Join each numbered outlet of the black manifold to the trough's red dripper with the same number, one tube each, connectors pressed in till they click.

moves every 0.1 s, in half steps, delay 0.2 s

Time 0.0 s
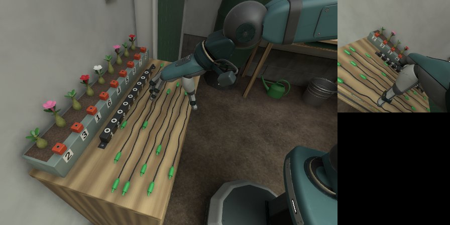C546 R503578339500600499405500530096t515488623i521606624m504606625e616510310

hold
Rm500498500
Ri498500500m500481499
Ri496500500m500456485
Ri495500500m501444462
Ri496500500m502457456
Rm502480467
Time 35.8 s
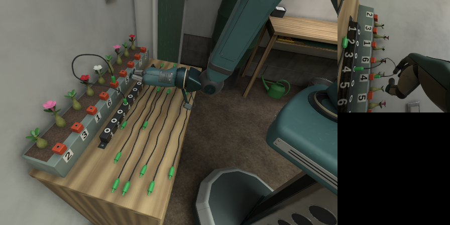C546 R479585371436550558424448460007t518531607i518563608m506543574e560485349

R483512447437504487500
R480514443439506486500
R478518444439508486500
R476522444438512484500
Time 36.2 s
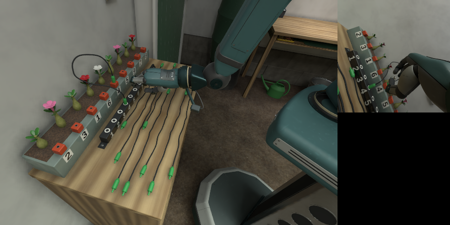C546 R477588359442576530419443487007t518531607i518563608m506543574e564481345

R476528444440514482500
R476534444442516481500
R476538444444520481500
R474542445444522481500
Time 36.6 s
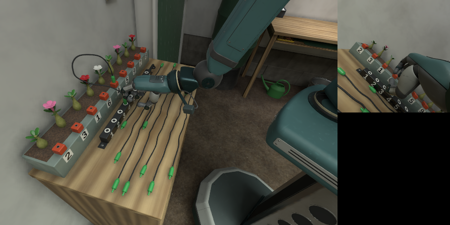C546 R473594346454589498413455517007t518531607i518563608m506543574e562483341

R474546445445524478500
R472548445447526476500
R475550447453528476500
R482558459468520485500
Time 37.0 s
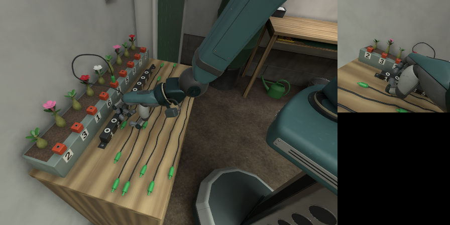C546 R468603333465588469413481545007t518531607i518563608m506543574e556488338

R489560474484510492500
R497540486
R499514496
hold
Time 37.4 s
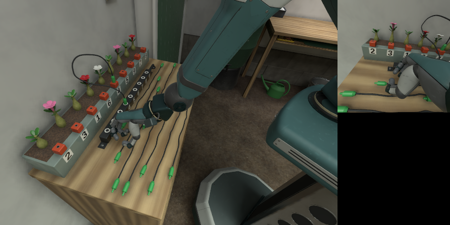C546 R465615325469584455418501557007t518531607i518563608m506543574e549496335

hold
hold
R498514490500498500500
R496526483500496500500
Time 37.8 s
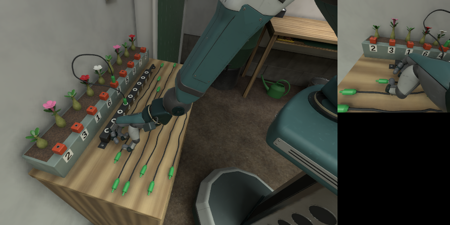C546 R465616325469584455418500557007t518531607i518563608m506543574e549496335

R497532486
R499528496
R502518500
hold
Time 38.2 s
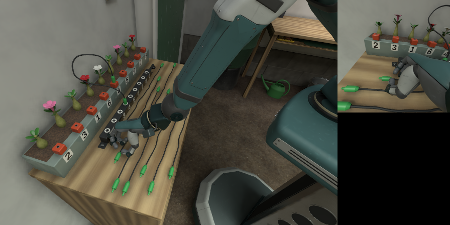C546 R464621322470584455417500556007t518531607i518563608m506543574e545501334

R500500500
Rt500504500i501495500
hold
Ri501495500
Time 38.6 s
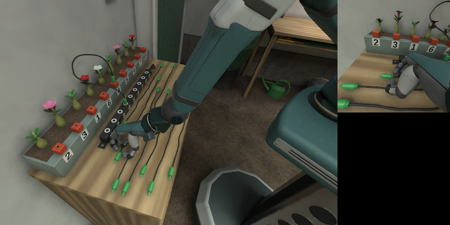C546 R464622322470584455417500556006t518531607i518562608m506543574e545501334

Rt499503500i500495500
Ri500495500
Ri500495500
Rt500497499i501495499
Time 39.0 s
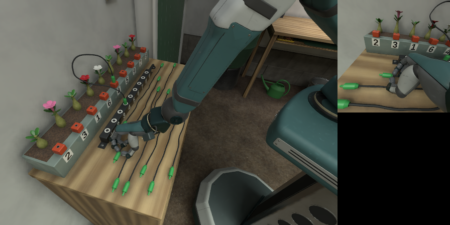C546 R464622322470584455417500556000t518535607i519556608m506543574e545501334

Rt500504497i501495497m500500499
Rt501510494i502491494m500500497
Ri502491494
Rt501505498i501496498m500500497
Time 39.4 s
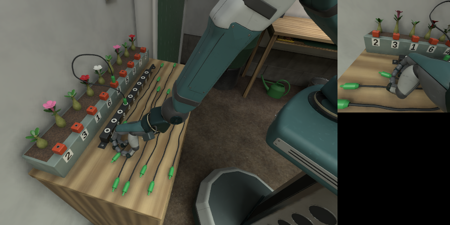C546 R464622322470584455417500556000t517536605i520552607m506543573e545501334

Rt501505498m500500497
Ri501495498m500500497
Rm500500497
Rt501506497m500500497
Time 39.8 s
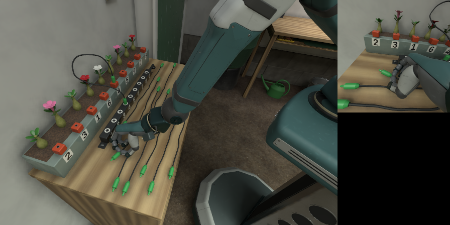C546 R464622322470584455417500556000t518537606i520552607m506543569e545501334

R500496500m500500497
R500474500i501494497m500500497
R500450502502498501500m500500497
R507438511516488508500m500501498
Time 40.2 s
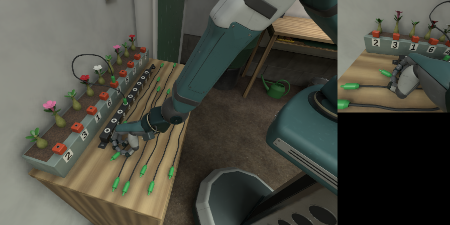C546 R464620322470584455417500556000t517537606i520551607m506544566e546500334

R512440522532476513500m500501498
R515450529545468516500t501507497
R518460531550466519500m500501499
R520466530554466518500
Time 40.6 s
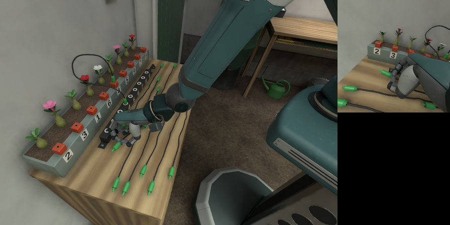C546 R466609327469589468410484541000t518537606i520551607m506544563e553491336

R518470531556468517500t501508496i501493496
R518472531556470517500t501507497i501494497
R518476533558472517500i500493496
R518480533560474516500i498494497
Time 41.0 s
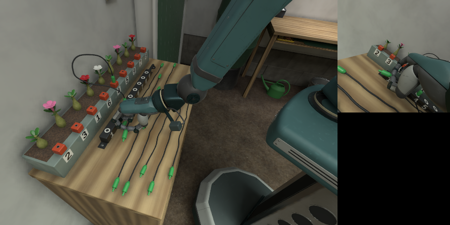C546 R469602334461592496408461508000t519537606i523551608m506545563e557487337

R518482533560476516500
R516484533559478514500
R515488535561480514500i498494496
R515492535563482513500
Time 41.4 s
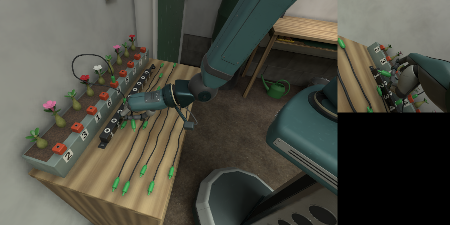C546 R473598342449582525415455473000t519537607i523551608m506545563e559485339

R515496537563484513500
R513496538565486515500
R507496537565488513500
R478500536565490513500
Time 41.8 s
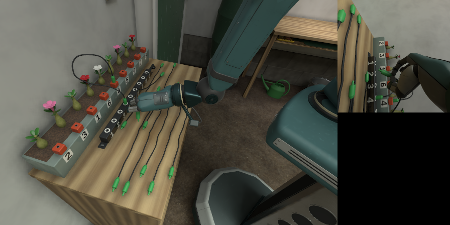C546 R475595351436558551424466444000t518537607i521551608m506545563e557488341

R447504536563492511500
R429514532552494510500
R426522526537496507500t501509496i500492495
R440532517521498503500t501510495i500491494
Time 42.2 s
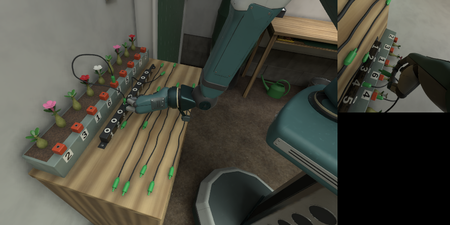C546 R466595358429527565430487430000t518537606i521551608m506545563e549496343

R457534510t501512494i501489493
R479522505500500500500t502513493i502488492
Rt502512493i502489492
Rt501508496i501493496
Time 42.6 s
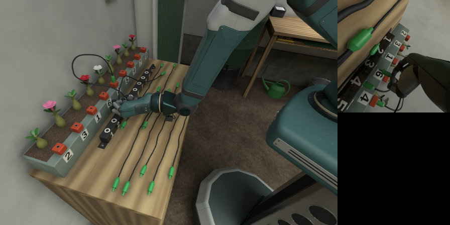C546 R456601361429519567431493428000t517538606i519551608m506545563e543505344

Rt501507496
hold
hold
hold
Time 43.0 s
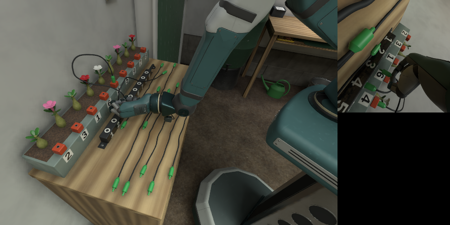C546 R456601361429519567431492428000t517538607i519551608m506545563e543505344

hold
hold
hold
hold
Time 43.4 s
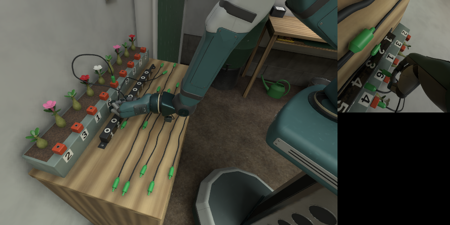C546 R456601361429520567431492428000t517538607i519551608m506545563e543505344

hold
hold
hold
hold
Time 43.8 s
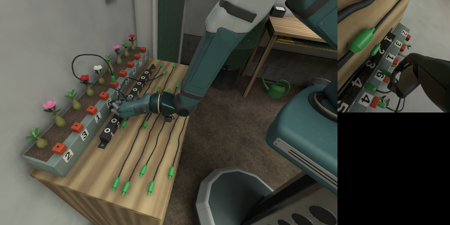C546 R456601361429520567431492428000t517538607i519551608m506545563e543505344

hold
hold
hold
hold
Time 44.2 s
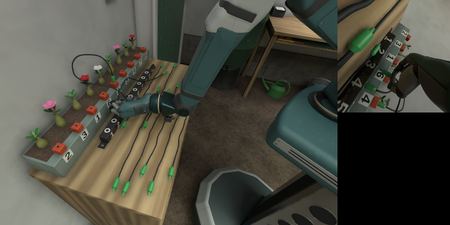C546 R456601361429520567431492428000t517538607i519551608m506545563e543505344

hold
R500500502499500496500
R499500502498500490500
R499500502497500488500
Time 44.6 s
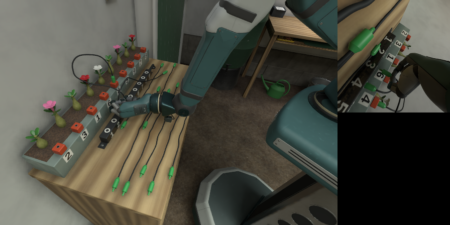C546 R456601361429520567430493429000t517538607i519551608m506545563e543505344

R499500502497500488500
R499504502497500488500
R497504503497500488500
R497504503498500492500
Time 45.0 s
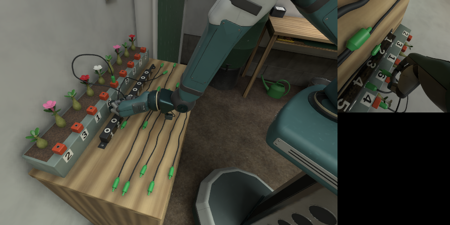C546 R456601362431527567430498429000t517538607i519551608m506545563e545502344

R498504500
R500506500
R500508500
R500508500
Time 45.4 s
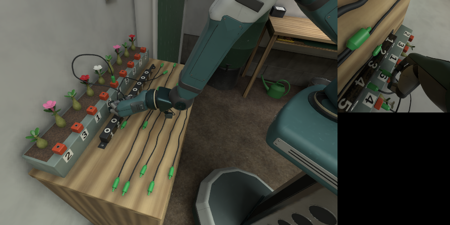C546 R456603362432530567430499429000t517538607i519551608m506545563e545502344

R500510500
R500512500
R502512500t502509495i502492495
R502512501t502510495i502491494
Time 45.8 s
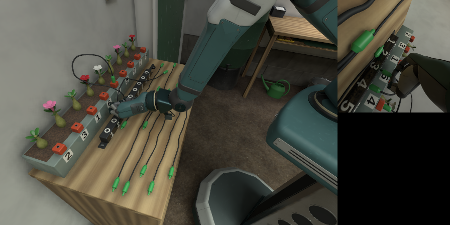C546 R455604362432530567430499429000t517538607i519551608m506545563e544503344

Rt502512494i503489493
Rt502513493i503488492
Rt502514492i503487491
Rt502515491i503486490
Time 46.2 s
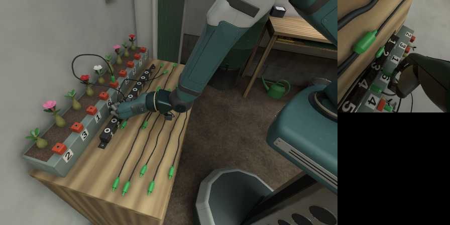C546 R456604362432530567429499429000t517538607i519551608m506545563e544503344

R502514500
R502518500
R502522500
R502526501
R502524501
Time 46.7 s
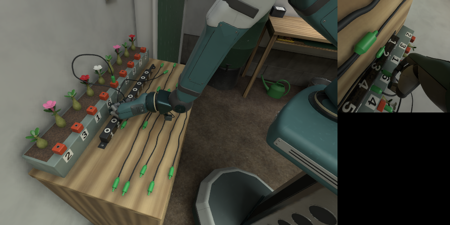C546 R455605362432530567430499429000t517538606i519551608m506545563e543504344

hold
hold
R500508500
R500502500500500500500t502510494i502492494m500500502
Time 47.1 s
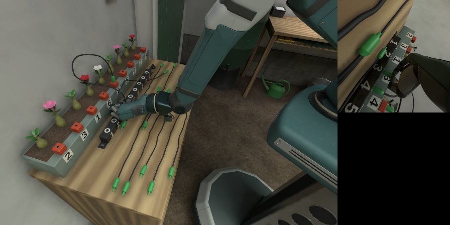C546 R455606362432530567429499429000t517538606i519551608m506545563e543505345

R500500500t501501498i500503498m500498507
Rt501494500i499510500m500499510
Rt501493500i499511500m500499508
R501498498t501493501i499509501m500500505
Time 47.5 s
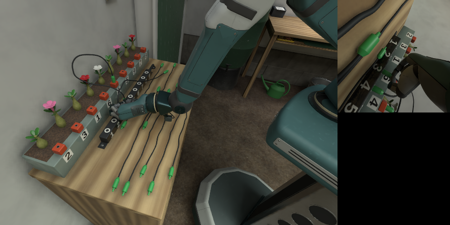C546 R455606362432530567429499429000t517538606i519553607m506544566e543505345

R512490489500498500500i499504500m500500502
R528478479500496500500t500499500m500500502
R552470467495496497500
R570470466488498495500t499501500
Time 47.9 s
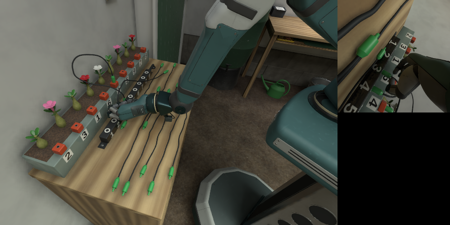C546 R457605360431530566430499428007t518530607i518563608m506543573e545502343

R583478492474508488500i500499500
R585490527465518484500
R568498566461528483500
R546502594463536482500
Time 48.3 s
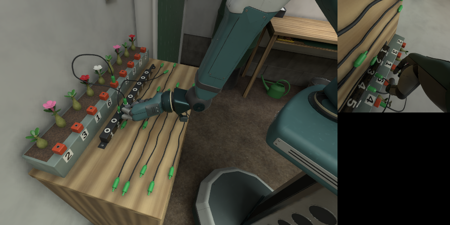C546 R472600356435542563428494430007t517531606i518563608m506543574e554490343

R531502612463540484500
R530502616464542486500
R528500617464544488500
R528502617464544488500
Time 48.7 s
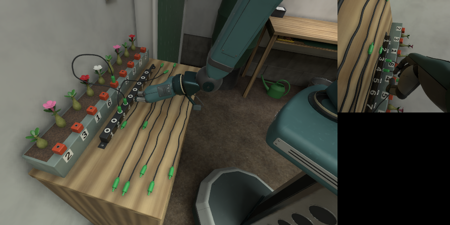C546 R482601375458566562412487454006t517531607i518562608m506543574e561485351

R529504619465546490500
R531508618465546492500
R533510618466546494500
R531510618466548494500
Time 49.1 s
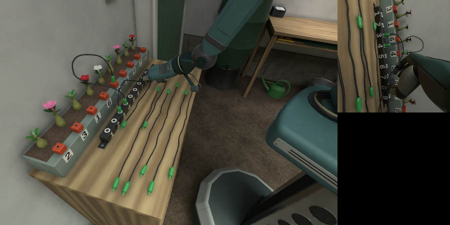C546 R489603398482583552402487487006t517531607i518562608m506543574e566484361

R531512618468548495500
R533514618468548497500
R532516616470548497500
R530520608473544498500
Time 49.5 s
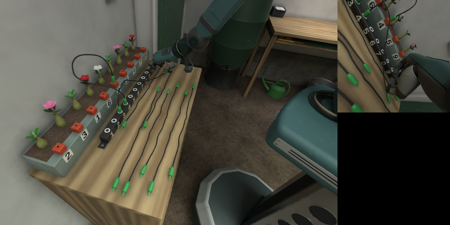C546 R495606421500594533403492524006t517531607i518562608m506543574e568488371

R517536570481530498500
R504548532490514500500
R498536509
R500514502500500500500
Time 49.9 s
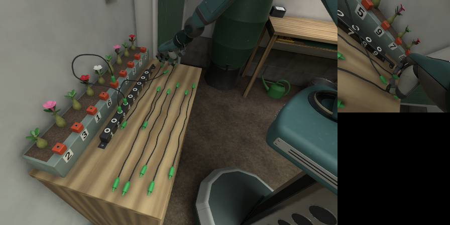C546 R500612438508599514413500550006t517531607i518562608m506543574e566495381

R502502500500500500500
hold
R498502499
R490512486500496500500
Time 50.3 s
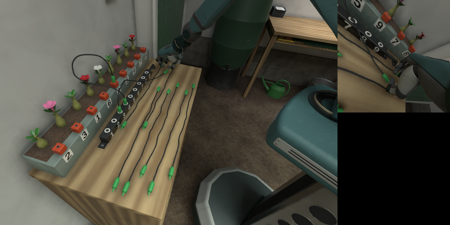C546 R500615439508599513414500550006t517531607i518562608m506543574e566497381

R481526474500494500500
R484534477
R492532492
R500522498
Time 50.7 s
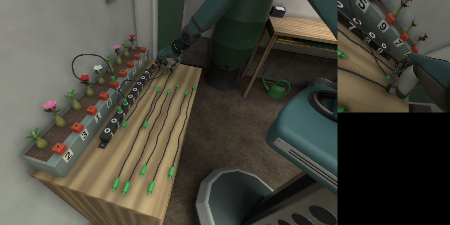C546 R497619435508599513412500548006t517531607i518562608m506543574e563499381

hold
hold
Rt500505500i500495501
hold
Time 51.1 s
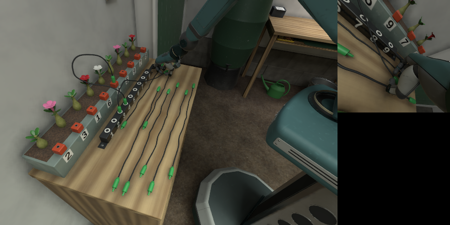C546 R497622435508599513412500548006t517531607i518562607m506543574e562501382

R500500500
Ri501494500
Ri501494500
Rt500501500
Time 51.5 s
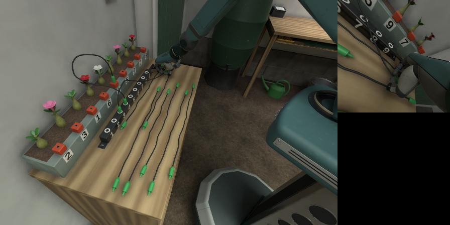C546 R497622435508599513412500548000t517536607i518558608m506543574e562501382

Rt501497500i501494499
Rt501501499i501497498
Rt501507496i501492495m500500498
Rt501514493i502489492m500500497
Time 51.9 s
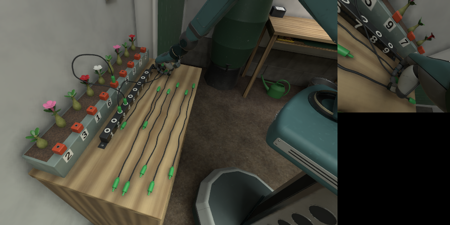C546 R497622435508599513412500548000t518535607i519553609m506543574e562501382

hold
Rt501508496i502493496m500500497
Rt500506497i501494497m500500497
Rt500506497i500493496m500500497
